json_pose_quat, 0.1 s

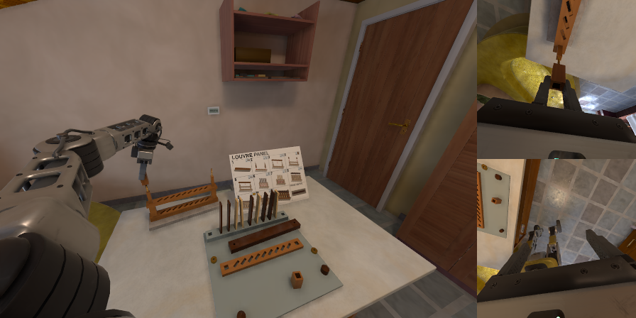R 320 -220 411, 0 0 -100, 0 -100 0, 110. L 298 709 255, -30 14 -94, -42 -91 0, 24. Base. Head 39 25. Camera 112 58 583, 70 57 -42, 63 -78 0
{"right": {"position": [0.320, -0.220, 0.411], "rotation": [0.001, -1.000, 0.000, 0.000], "gripper": 0.110}, "left": {"position": [0.298, 0.709, 0.255], "rotation": [0.037, -0.963, 0.209, 0.166], "gripper": 0.024}, "base": [0.000, 0.000, 0.000], "head": [0.681, 0.435]}

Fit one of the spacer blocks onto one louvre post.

{"left": {"position": [0.298, 0.709, 0.245], "gripper": 0.018}}
